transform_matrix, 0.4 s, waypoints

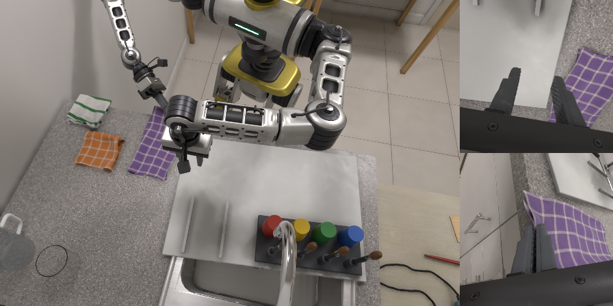R 324 -154 185, 27 85 -46, 61 22 76, 3. L 476 50 301, 0 0 -100, 33 -94 0, 39. Base. Camera 730 299 1011, -41 -22 -89, -52 85 3
right matrix: -0.746 0.609 0.269 0.324 0.484 0.218 0.848 -0.154 0.458 0.762 -0.458 0.185; gripper: 0.003
left matrix: 0.942 0.335 0.002 0.476 0.335 -0.942 0.004 0.050 0.003 -0.004 -1.000 0.301; gripper: 0.039
base: 0.000 0.000 0.000

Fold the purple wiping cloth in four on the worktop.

right matrix: -0.715 0.657 0.238 0.329 0.493 0.233 0.838 -0.153 0.496 0.717 -0.490 0.204; gripper: 0.000
left matrix: 0.939 0.344 0.002 0.476 0.344 -0.939 0.000 0.049 0.002 0.001 -1.000 0.301
